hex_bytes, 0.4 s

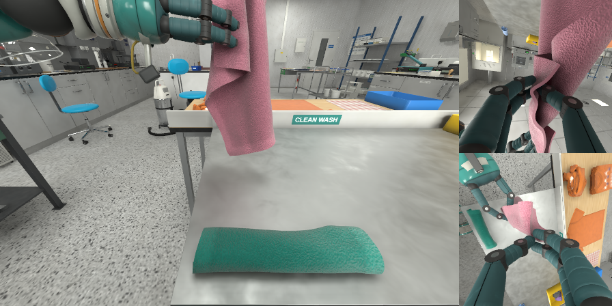R 34 -187 347, 0 94 33, 15 -33 93, 0, tips 0 -9 145, 12 4 147, -12 -1 145. L -5 -36 313, 96 12 24, -26 14 96, 0, tips 0 8 147, 12 -7 148, -12 -6 148. Base. Head 0 30. Camera 1064, 0 50 87, 100 0 0

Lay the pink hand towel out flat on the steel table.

78E7DB8568007FF55AFFF80080080080080080080080080076B82B6D5767A1EA5CFFF800800800800800800800800800800800800800800
